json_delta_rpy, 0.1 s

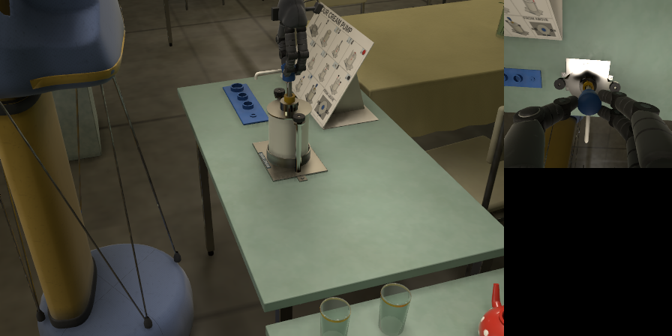R 606 -163 288, -3 -2 -100, 14 -99 1, 31, tips 0 -27 176, 15 26 178, -15 27 178. Base. Camera 336 -1520 876, 10 83 -55, 99 -14 -3

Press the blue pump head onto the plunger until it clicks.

{"arm": {"position": {"x": 0.5, "y": 0.8, "z": -2.2}, "grip": 0.10}}
